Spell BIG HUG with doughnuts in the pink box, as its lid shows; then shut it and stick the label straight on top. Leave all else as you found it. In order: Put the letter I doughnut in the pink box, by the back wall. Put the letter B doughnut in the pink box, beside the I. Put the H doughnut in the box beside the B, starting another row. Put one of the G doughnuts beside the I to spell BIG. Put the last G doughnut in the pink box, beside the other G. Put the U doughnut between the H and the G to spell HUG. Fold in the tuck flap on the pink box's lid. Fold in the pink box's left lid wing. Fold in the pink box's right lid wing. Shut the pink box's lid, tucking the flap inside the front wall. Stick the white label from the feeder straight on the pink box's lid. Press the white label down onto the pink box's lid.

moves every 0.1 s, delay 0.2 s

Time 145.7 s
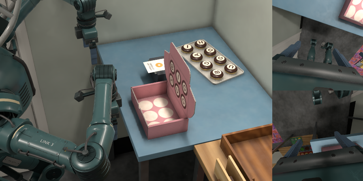C540 R469736484500600500467500595110e464692410 L449716560501600500533500406110e400672616

hold
R500497500 L500497500
R500490500e500491500 L500490500e500491500
R500482500e500482500 L500482500e500482500
R500476500e500476500 L500475500e500476500
R500474500e500476500 L500474500e500476499
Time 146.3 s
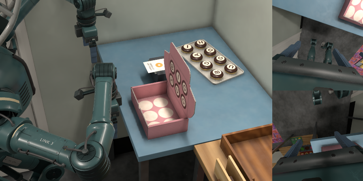C540 R469733484500600500467500595110e464691410 L449713560501600500533500406110e400671616

R500476500e500478500 L500476500e500478499
R500480500e500480500 L500481500e500480500
R500487500e500482500 L500487500e500482501
R500494500 L500494500
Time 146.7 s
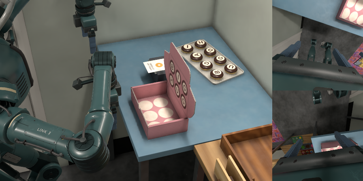C540 R469723484500600500467500595110e464681410 L449703560501600500533500406110e400661616

hold
hold
hold
hold
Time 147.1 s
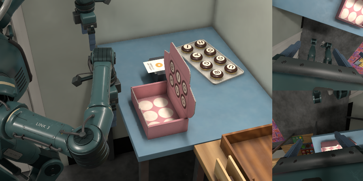C540 R469721484500600500467500595110e464677410 L449701560501600500533500406110e400657616

B501500498
B505499491
B513497478
B522494464
B529492450
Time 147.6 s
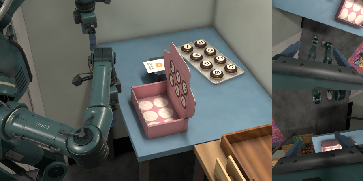C540 R469721483500600500468500595110e464677409 L450700560501600500532500405110e402657616

B535490439
B540489431
B543487426
B544486423
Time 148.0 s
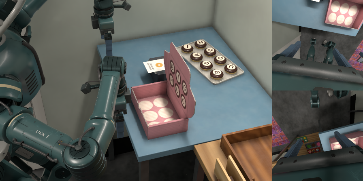C540 R478721470500600500481500598110e463677397 L469700548501600500519500402110e429657611

B544486423
B543488426
B540489431
B534490440
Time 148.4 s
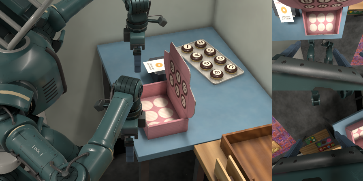C540 R489721446500600500503500600110e457677378 L497700524501600500498500400110e471657594

B529492450
B521494463
B513497477
hold
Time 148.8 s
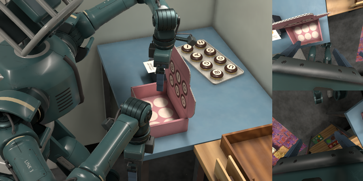C540 R493721425500600500521500598110e450677364 L515700501501600500480500402110e502657574

hold
hold
hold
hold
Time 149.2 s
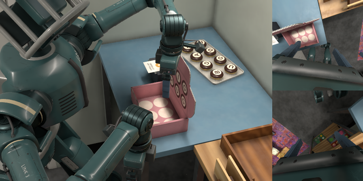C540 R493721421500600500525500597110e448677361 L518700495501600500476500403110e509657569

R500497505503507503500 L497503508500497500500
R500493511508515507496 L493505518500493501500
R501487520513526514500 L488509532500488501500
R502480526517535520496 L484513543500483502500
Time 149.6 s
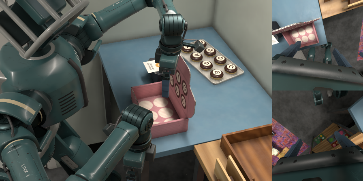C540 R493720421498600502528499596110e448677362 L518701496501600500477500403110e508657570

R504472532520539525500 L481515551499480502500
R506464535522540528496e508498505 L479516556499478503497
R510456536522539532500 L477517559499477503500
R513450534522536535496 L478517560500477504496
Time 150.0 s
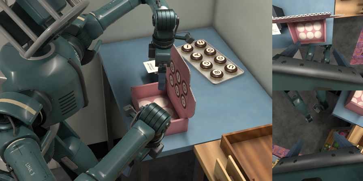C540 R494712431480593529569492572103e453677364 L512706513499600499499499400110e501662587

R517443530524533537500 L480517561500477504500
R520438524525530539496 L482516560500476504496
R525432516526526542500e509503506 L484516562501474503500
R529430509526522544496e507502505 L488516563502472504496
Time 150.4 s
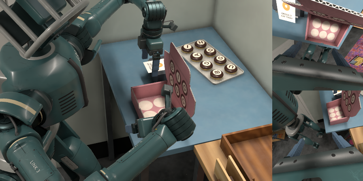C540 R500692445467563570594518528095e457677367 L503713538495600496532498405103e480674608

R534428499528518545500e508503506 L494517564503470504500e444528511
R537429490529514544496 L500517563505468504496
R542430479531510545500 L509518563507467503500e466508503
R545433470532506545496 L518518562509467503496e483495501
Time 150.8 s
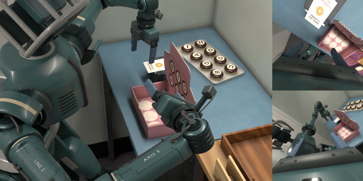C540 R511663449472511595574565515087e460678369 L499720563492600494566501425095e454687618

R548440460533503545500 L528519559510468502500e501490500
R550449453533500543496 L536519553511469502496
R552458444535497541500 L543519549512470501500
R552468440536495539496 L547519545513472500496
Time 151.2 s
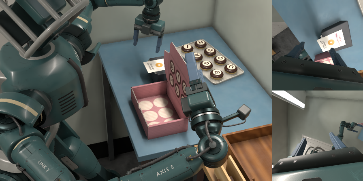C540 R530636438493456590526586544079e463681371 L505727588489599500593510464087e445688619

R553480436537492538500 L550519543513472499500
R553489434538490537496 L551519541512472498496
R554502433540489536500e504508504 L552519540512471497500
R552513434541488535496 L550520538512471497496
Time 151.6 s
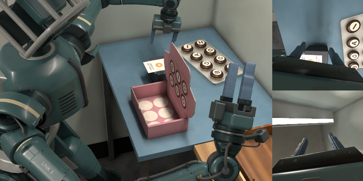C540 R551622413524422558478554581071e466685374 L523735607486598510599513507079e458685617

R551525437542486534500 L546522535511474496500
R549535443542485532496 L539524529509478496496
R545546451543485531500 L528521520506484497500
R541554459544484530496 L519517512504490498496
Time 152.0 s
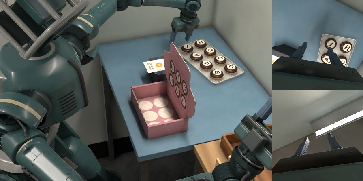C540 R573626386558421517452483586063e468688376 L543743622483597518588506548071e478684610

R537562470544482530500e504508504 L510510505503496498500
R531562481542483528496e503506504 L504504501502499499497
R521550493533486522500e501500501 L501500500e501496499
R513536501524489515496e498493498
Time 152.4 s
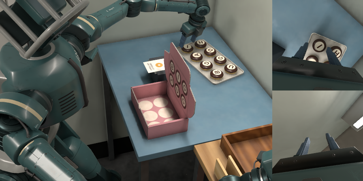C540 R590647368586450492458420543055e470692378 L552750628482596521578501562063e488686603

R508527503519491512500e498486495
R507527502518492512496
R506529505520491513500
R505542517528485519496
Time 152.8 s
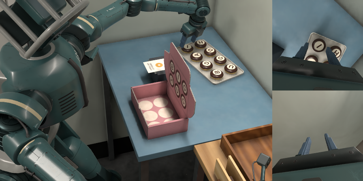C540 R596665367597477494477403501047e469690377 L552751628483596522578500562060e488685603

R502550529537479524500
R494548541540476527496
R485542551540473527500
R473530558538469527496
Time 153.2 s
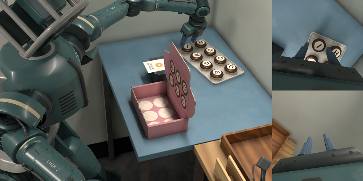C540 R598681374599502510506408460039e469687377 L552751628483596522578500562060e488685603

R463518560536467525500e505512505
R451505559533464524500e505517507
R442496555530461522500e507517510
R440488543525462517500e507513511
